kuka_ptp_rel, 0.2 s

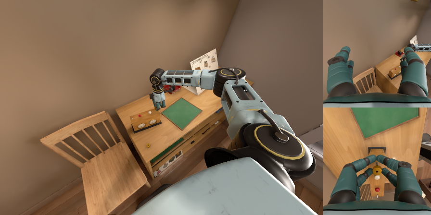R joints 82 52 -95 86 -94 78 44, 522 -288 149, 0 0 -100, -99 17 0, 0, tips 18 -9 128, 19 6 127, -19 17 131, -19 -17 131. L joints 25 55 21 141 -98 66 -75, 436 197 561, 79 -60 -14, -61 -79 -1, 112, tips 19 66 131, 19 -66 131, -19 -66 131, -19 66 131. Torso joints 776. Base. Head -33 48. Camera 119 -43 674, 55 -37 -75, -55 -83 0

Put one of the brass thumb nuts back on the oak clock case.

R: PTP_REL {A1 -0.43, A2 0.08, A3 -0.13, A4 -0.26, A5 -0.18, A6 -0.51, A7 -0.29}
